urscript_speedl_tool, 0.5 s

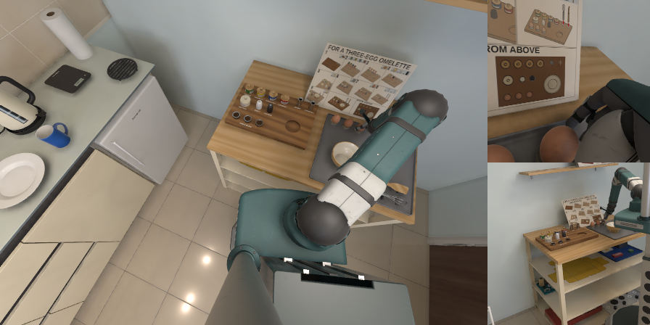R 636 827 555, -12 93 36, 94 0 33, 39, tips 15 10 125, 15 83 126, 6 44 74. Base. Camera 1727, 0 92 39, 100 0 0

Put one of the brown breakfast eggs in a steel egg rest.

speedl(in_tool([0.000, 0.000, 0.000, 0.00, 0.00, 0.00]), a=5)
rq_move(180)
set_thumb([0.000, 0.013, 0.000])
set_index([0.000, -0.017, 0.000])
set_middle([0.000, 0.000, 0.000])
set_base([0.000, 0.000, 0.000])
